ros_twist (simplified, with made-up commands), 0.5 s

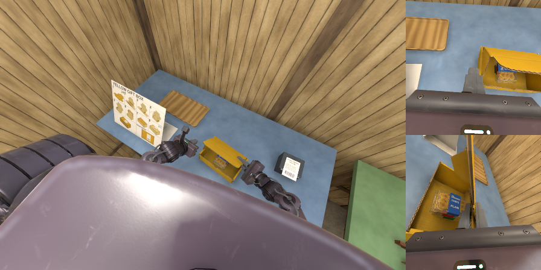R 414 -50 158, 54 76 -37, 71 -18 68, 8. L 398 186 212, 67 -17 -72, -25 -97 0, 0. Base. Camera 112 26 877, 45 18 -88, 38 -93 0

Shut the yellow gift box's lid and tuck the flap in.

right_twist: {linear: {x: -0.026, y: 0.006, z: -0.033}, angular: {x: -0.11, y: -0.38, z: 0.00}}
right_gripper: {position: 0.000}
left_twist: {linear: {x: -0.064, y: -0.124, z: 0.037}, angular: {x: 0.00, y: 0.00, z: 0.00}}
left_gripper: {position: 0.000}
cmd_vel: {linear: {x: 0.000, y: 0.000}, angular: {z: 0.000}}
